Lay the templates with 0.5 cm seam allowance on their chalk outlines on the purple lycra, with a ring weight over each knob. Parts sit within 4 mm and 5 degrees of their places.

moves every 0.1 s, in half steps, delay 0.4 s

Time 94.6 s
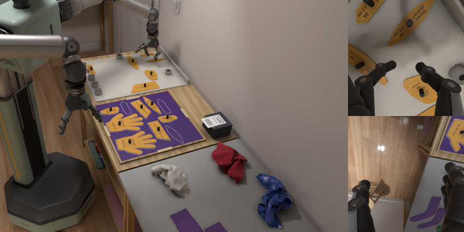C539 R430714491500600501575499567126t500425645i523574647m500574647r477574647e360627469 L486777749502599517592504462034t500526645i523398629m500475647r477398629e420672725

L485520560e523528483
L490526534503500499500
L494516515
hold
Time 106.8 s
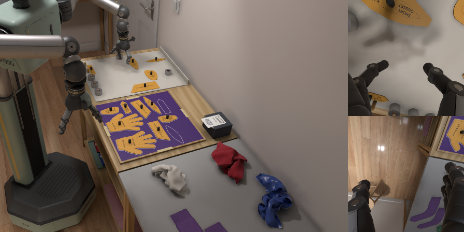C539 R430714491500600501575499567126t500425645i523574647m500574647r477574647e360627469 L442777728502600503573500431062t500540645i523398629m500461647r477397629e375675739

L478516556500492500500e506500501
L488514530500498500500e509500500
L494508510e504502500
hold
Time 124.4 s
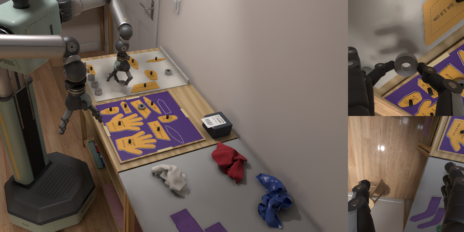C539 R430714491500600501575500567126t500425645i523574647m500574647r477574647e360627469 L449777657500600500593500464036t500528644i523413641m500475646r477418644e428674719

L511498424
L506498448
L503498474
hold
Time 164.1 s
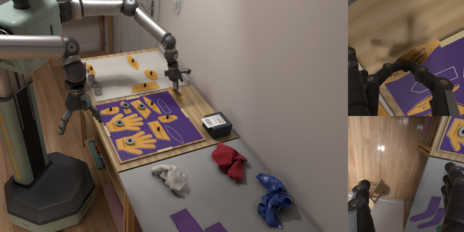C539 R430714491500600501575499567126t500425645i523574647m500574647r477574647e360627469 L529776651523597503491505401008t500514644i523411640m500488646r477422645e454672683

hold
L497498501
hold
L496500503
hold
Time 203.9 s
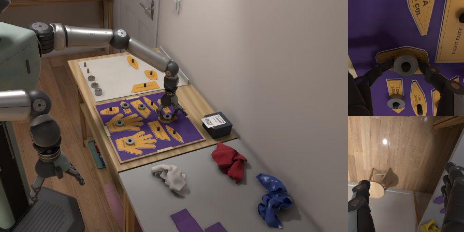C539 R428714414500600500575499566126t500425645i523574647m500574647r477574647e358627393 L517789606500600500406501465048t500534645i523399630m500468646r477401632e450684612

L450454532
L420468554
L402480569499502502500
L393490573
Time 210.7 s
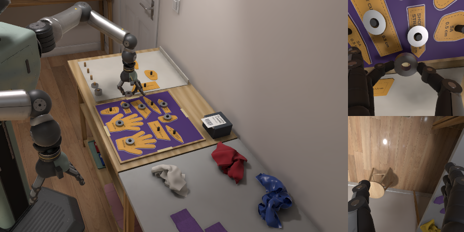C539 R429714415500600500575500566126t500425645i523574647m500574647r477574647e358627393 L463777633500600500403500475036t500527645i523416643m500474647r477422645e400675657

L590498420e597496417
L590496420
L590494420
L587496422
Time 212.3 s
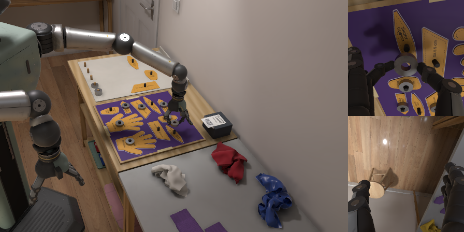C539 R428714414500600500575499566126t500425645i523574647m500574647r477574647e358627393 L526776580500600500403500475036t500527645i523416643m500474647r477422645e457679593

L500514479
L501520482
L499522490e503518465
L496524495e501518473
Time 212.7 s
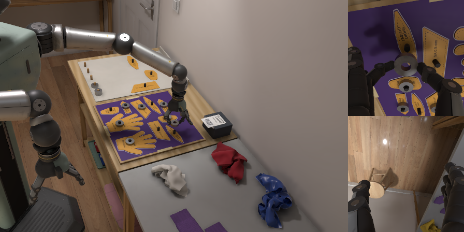C539 R428714414500600500575499566126t500425645i523574647m500574647r477574647e358627393 L526777580500600500403500475036t500527645i523416643m500474647r477422645e457680592

L496526500e501524473
L495528502e499528472
L495522502e500524475
L496512500e498518478
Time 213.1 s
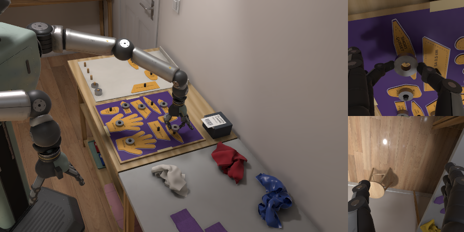C539 R428714414500600500575499566126t500425645i523574647m500574647r477574647e358627393 L527782576500600500403500475036t500527645i523416643m500474647r477422645e458683586

L496504500e500510484
hold
hold
hold
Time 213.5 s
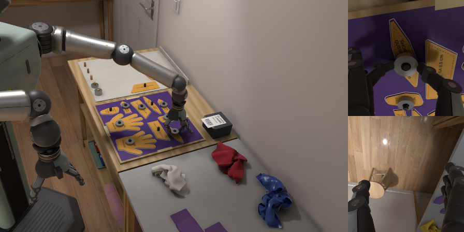C539 R428714414500600500575499566126t500425645i523574647m500574647r477574647e358627393 L527788576500600500403500475036t500527645i523416643m500474647r477422645e457687583

hold
hold
L492496502
hold
L492498502
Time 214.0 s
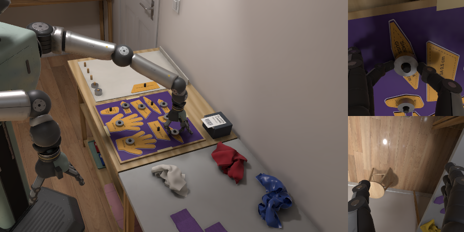C539 R428714414500600500575499566126t500425645i523574647m500574647r477574647e358627393 L527789576500600500403501475036t500527645i523416643m500474647r477422645e457688582

L493498501
hold
hold
Lt500494498i500498499m500511497
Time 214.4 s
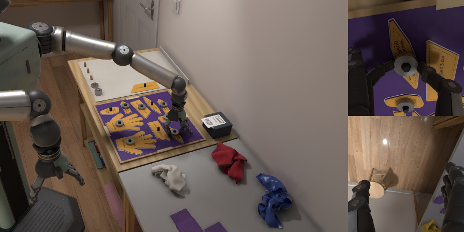C539 R428714414500600500575499566126t500425645i523574647m500574647r477574647e358627393 L527789576501600500403501475036t500527645i523416643m500474647r477422645e457688583

Lt500499500i500499500m500501500
Lt500501500m500499500
hold
Lt500501500i500501500m500499500
Lt500501500i500499500r500498499
Lt500505500i500497498m500495500r500494497
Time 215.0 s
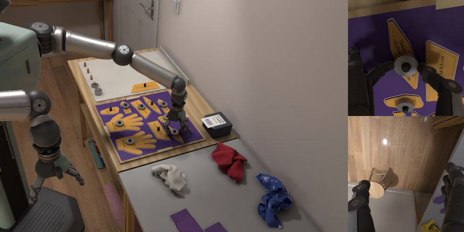C539 R428714414500600500575499566126t500425645i523574647m500574647r477574647e358627393 L527789576500600500403501475037t500528645i523415643m500473647r477422645e457688583

Lt500505500i500489493r500485492
Lt500504500i500488492m500497500r500483490
Lt500502500i500490493r500485490
Li500494495r500490492
Li500495496r500493495
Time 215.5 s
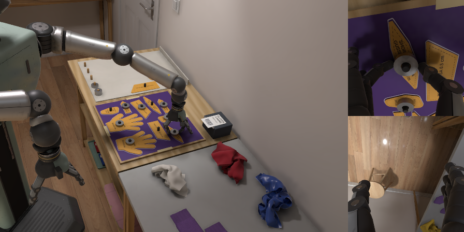C539 R428714414500600500575499566126t500425645i523574647m500574647r477574647e358627393 L527789576500600500403501475044t500531645i523414642m500469647r477418643e457688583

hold
Li500496497
Li500496496
L495488502t500503500m500497500
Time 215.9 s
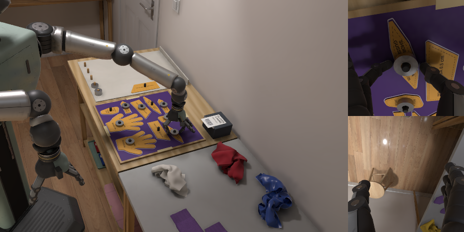C539 R428714414500600500575499566126t500425645i523574647m500574647r477574647e358627393 L527789576500600500403501475049t500534645i523403634m500468647r477401632e457688583

L495472502t500507500i500496497m500493500
L490460506i500497498
L478452515i500497497
L455456532499504502500
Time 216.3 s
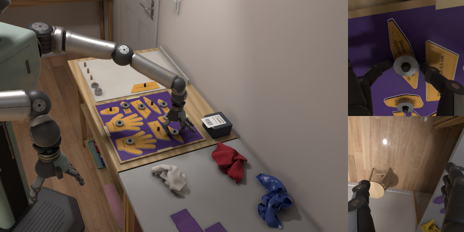C539 R428714414500600500575499566126t500425645i523574647m500574647r477574647e358627393 L527789576500600500403500475049t500534645i523400632m500468647r477398630e457688583

L430468552499506502500i500498498
L412480568500508500500
L404490573500510500500
L402494573499512502500
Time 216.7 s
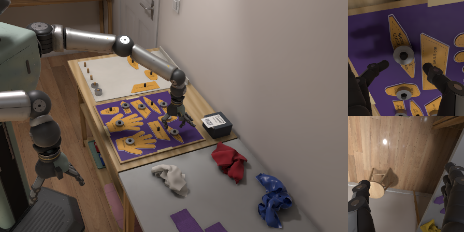C539 R428714414500600501575499566126t500425645i523574647m500574647r477574647e358627393 L524780578501600500403501476061t500540645i523399631m500461647r477398630e457681592

L400498572499512502500
L399498574499512502500
L398498576499514502500
L401498575499514502500
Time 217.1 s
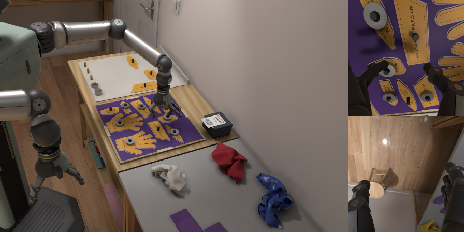C539 R428714415500600500575499566126t500425645i523574647m500574647r477574647e358627393 L505777593501600501402501482062t500541645i523399631m500461647r477398630e446676621

L400500577499514502500
L402498573500514500500
L401498575500514500500
L403498576500514500500
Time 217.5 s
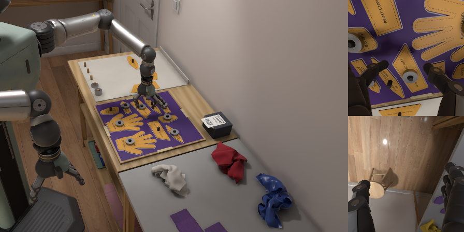C539 R428714414500600500575499566126t500425645i523574647m500574647r477574647e358627393 L483777610501600500400501492062t500541645i523399631m500461647r477398630e428675642

L401498575500514500500e390498533
L401498575499514502500e387500526
L404498574499514502500e394498517
L401498575502514501500e394492510
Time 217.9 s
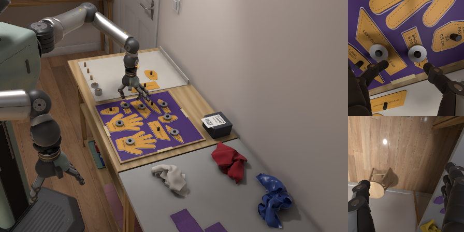C539 R428714415500600500575499566126t500425645i523574647m500574647r477574647e358627393 L462777627501600500400501503062t500541645i523399631m500461647r477398630e405675656

L401498575502514501500e396488502
L401498575500512500500
L402498573500510500500
L407502572500510500500e416482485
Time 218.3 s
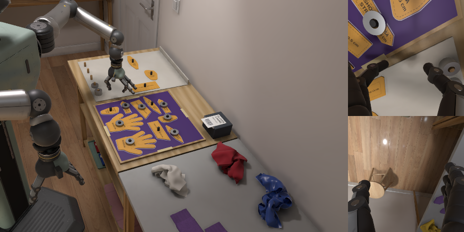C539 R428714415500600500575499566126t500425645i523574647m500574647r477574647e358627393 L440777644500600499401500514062t500541645i523399631m500461647r477398630e380674662

L416510565500508500500e431490484
L432518552500506500500
L455526532
L477524517
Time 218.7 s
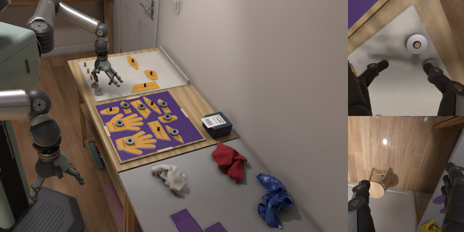C539 R428714415500600500575499566126t500425645i523574647m500574647r477574647e358627393 L418777660500600500403500523062t500541645i523399631m500461647r477398630e357670661

L492512507
hold
hold
hold
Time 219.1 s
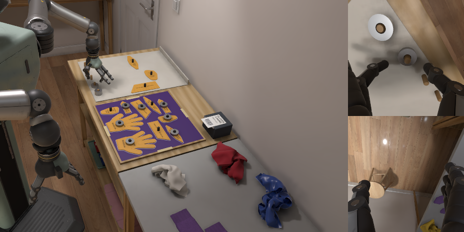C539 R428714414500600500575499566126t500425645i523574647m500574647r477574647e358627393 L406782670500600499404500526062t500541645i523399631m500461647r477398630e346668658

hold
hold
L502498497
hold
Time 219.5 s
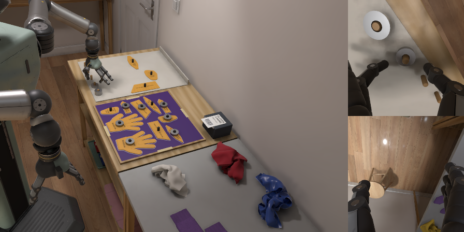C539 R428714414500600500575499566126t500425645i523574647m500574647r477574647e358627393 L405783671500600499404500526062t500541645i523399631m500461647r477398630e346669658

hold
hold
L498514499t500497500i500498498m500503500
L497528501t500495500m500505500
L499534502503500499500
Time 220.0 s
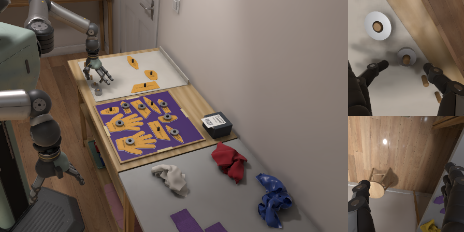C539 R428714415500600500575499566126t500425645i523574647m500574647r477574647e358627393 L406783670500600499404500526062t500541645i523399631m500461647r477398630e346669658

L497532501t500495500i500498498m500505500
L498524499t500495500m500505500
L498514499t500495500m500506500e504512500
Lt500495500m500506500e502510501
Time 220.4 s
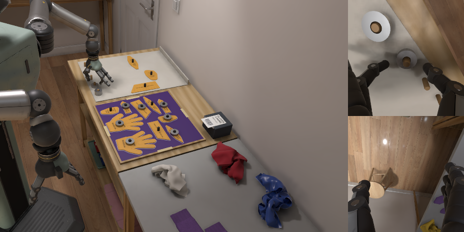C539 R428714414500600500575499566126t500425645i523574647m500574647r477574647e358627393 L406786670500600499404500526058t500539645i523399631m500463647r477398630e348670659

Lt500495500m500506500
Lt500499500m500506500
Lt500501500m500502500
Lt500495499i500498498m500508498r500501501
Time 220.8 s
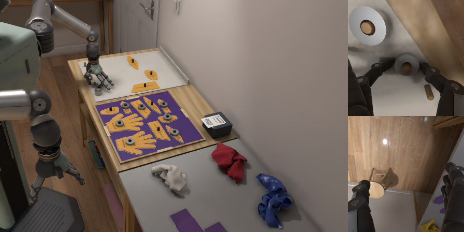C539 R428714415500600500575499566126t500425645i523574647m500574647r477574647e358627393 L406792671500600501404500526047t500534645i523400631m500469647r477398630e349673659

Lt500489497i500501501m500515495r500504504
Lt500485496i500505504m500520493r500506505
Li500507505m500519494r500508506
Li500507505r500507505
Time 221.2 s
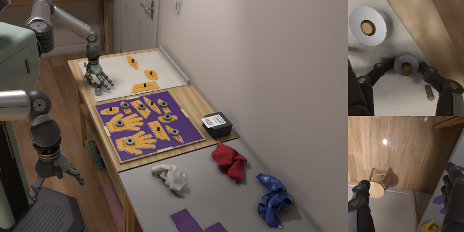C539 R428714414500600500575499566126t500425645i523574647m500574647r477574647e358627393 L406792671500600501404500526042t500532645i523400631m500472647r477398630e349673659

Li500507505r500504503
L498496499i500507504r500501501
L498482499i500507504
L498464499
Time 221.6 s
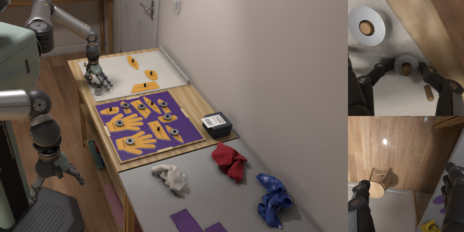C539 R428714415500600500575499566126t500425645i523574647m500574647r477574647e358627393 L406792671500600501404500526038t500529645i523405635m500474646r477405636e349673659

L498456499i500506503m500519494
L497452496
L509452484i500505503r500501500
L520456463i500504502e498496499
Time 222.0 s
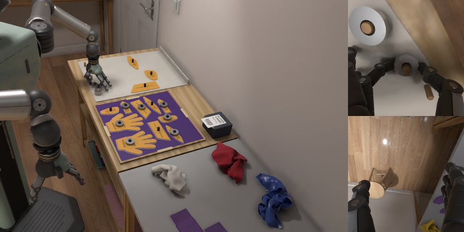C539 R428714415500600500575500566126t500425645i523574647m500574647r477574647e358627393 L406791671500600501404500526038t500529645i523414641m500474646r477411640e349672659

L540470433
L556484408r500504502
L565494396r500506503
L567498393e583520516
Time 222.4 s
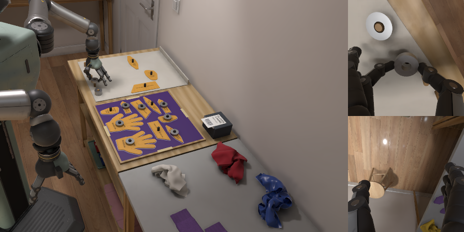C539 R428714415500600500575499566126t500425645i523574647m500574647r477574647e358627393 L407781669500600501404500526038t500529645i523419644m500474646r477411640e346668658

L565498392r500505503e594522511
L564498394497500501500r500505502e606516507
L557498401e608514499
L554496411
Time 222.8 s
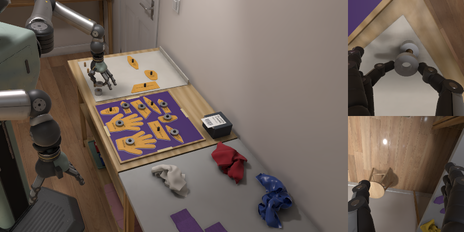C539 R428714414500600500575499566126t500425645i523574647m500574647r477574647e358627393 L418777651500600501404500526038t500529645i523422645m500474646r477415642e355669661

L540496433
L526498453
L511498476
hold
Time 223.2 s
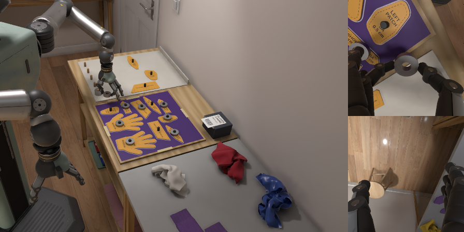C539 R428714415500600500575500566126t500425645i523574647m500574647r477574647e358627393 L433777628500600500404500526038t500529645i523422645m500474646r477422645e377673662

hold
hold
L496502491
L492508482
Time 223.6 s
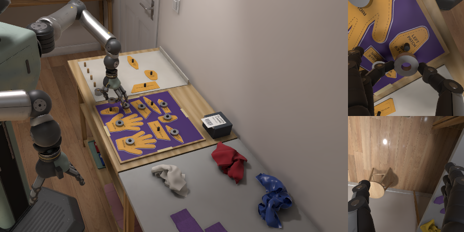C539 R429714414500600500575499566126t500425645i523574647m500574647r477574647e358627393 L440777617500600500404500526038t500529645i523422645m500474646r477422645e390674660

L491514479
L492520482
L492524489
L495526497
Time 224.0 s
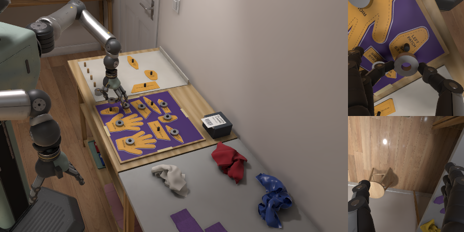C539 R428714415500600500575499566126t500425645i523574647m500574647r477574647e358627393 L440777617500600500404500526038t500529645i523422645m500474646r477422645e390674660

L498526499
L498526499
L498520499
L498514499
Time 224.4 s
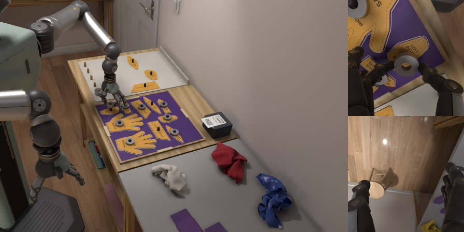C539 R428714414500600500575499566126t500425645i523574647m500574647r477574647e358627393 L438782613500600500404500526038t500529645i523422645m500474646r477422645e394674660

hold
hold
hold
L498498499t500493499m500510498
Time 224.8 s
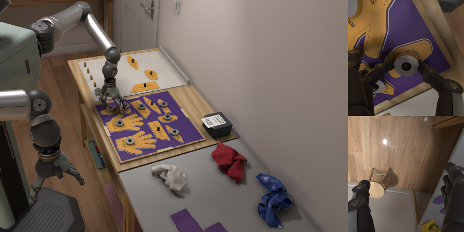C539 R428714414500600500575499566126t500425645i523574647m500574647r477574647e358627393 L439788613500600500404500526038t500529645i523422645m500474646r477422645e397675659

Lt500499500m500501500
Lt500501500m500499500
hold
Lt500501500
Lt500501500m500499500
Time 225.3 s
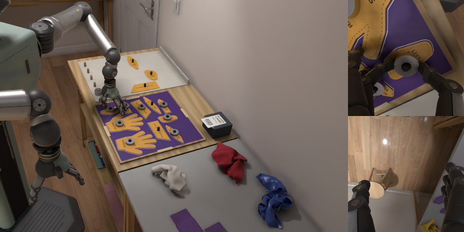C539 R428714414500600500575499566126t500425645i523574647m500574647r477574647e358627393 L438789613500600500404500526038t500529645i523422645m500474646r477422645e398675658

Lt500504500m500497500
hold
Lt500502500i500493496m500497500r500493497
Li500486492r500484491
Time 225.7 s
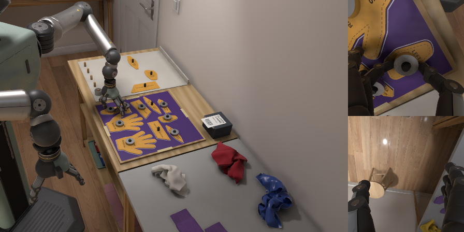C539 R428714414500600500575499566126t500425645i523574647m500574647r477574647e358627393 L438789613500600500404500526041t500531645i523422645m500472646r477422645e398675658

Li500486492m500498500r500484490
Li500487491r500485490
Li500489492r500490493
Li500491493r500493495
Lr500496497
